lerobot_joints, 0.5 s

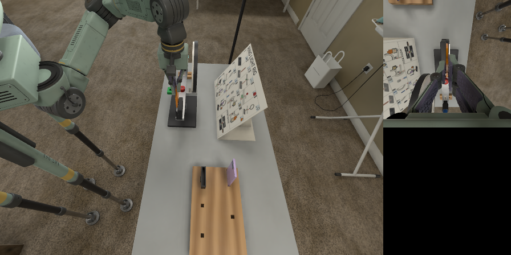R joints -47 115 66 109 57 102 44, 606 -108 1048, 0 -1 -100, -90 43 0, 3. Torso joints 613. Base. Camera 473 -536 1475, 23 49 -84, 92 -40 2
{"j1.pos": -47.2, "j2.pos": 115.2, "j3.pos": 65.5, "j4.pos": 109.2, "j5.pos": 57.3, "j6.pos": 102.1, "j7.pos": 44.0, "grip.pos": 3, "t1.pos": 613.3, "forward.pos": 0.0, "left.pos": 0.0, "turn_left.pos": 0.0}

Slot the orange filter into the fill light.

{"j1.pos": -47.5, "j2.pos": 113.8, "j3.pos": 67.2, "j4.pos": 111.5, "j5.pos": 59.0, "j6.pos": 100.3, "j7.pos": 43.4, "grip.pos": 0, "t1.pos": 613.3, "forward.pos": -0.1, "left.pos": 0.0, "turn_left.pos": 0.0}
